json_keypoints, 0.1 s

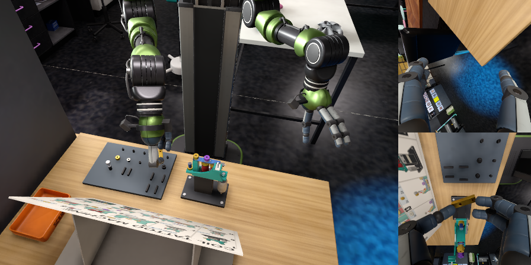R 532 -16 977, -3 13 -99, -100 -9 1, 29, tips 0 -24 128, 12 26 131, -12 19 129. L 412 403 1009, 61 33 -72, -63 -34 -70, 126, tips 0 75 145, 12 -74 147, -12 -74 147. Base. Camera 952 165 1533, -68 -13 -72, -20 98 1
{"right": {"points": [535.5, -32.0, 1095.4, 556.9, -14.0, 976.2, 508.0, -18.4, 976.8], "thumb": [0.0, -23.8, 128.5], "index": [11.5, 25.7, 130.7], "middle": [-11.5, 19.3, 128.9]}, "left": {"points": [339.2, 362.8, 1095.2, 366.3, 378.0, 958.2, 458.5, 428.0, 1059.8], "thumb": [0.0, 75.2, 145.4], "index": [11.5, -74.0, 146.5], "middle": [-11.5, -74.0, 146.5]}, "base": [0.0, 0.0, 0.000]}

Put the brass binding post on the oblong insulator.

{"right": {"points": [544.4, 32.3, 1141.7, 560.9, 46.1, 1022.4, 526.3, 48.8, 1023.0], "thumb": [0.0, -19.2, 126.6], "index": [11.5, 19.5, 128.5], "middle": [-11.5, 19.2, 129.0]}, "left": {"points": [339.6, 363.1, 1095.1, 366.5, 378.2, 958.0, 458.9, 428.3, 1059.6], "index": [11.5, -74.1, 146.5], "middle": [-11.5, -74.1, 146.5]}, "base": [0.0, -0.1, 0.000]}
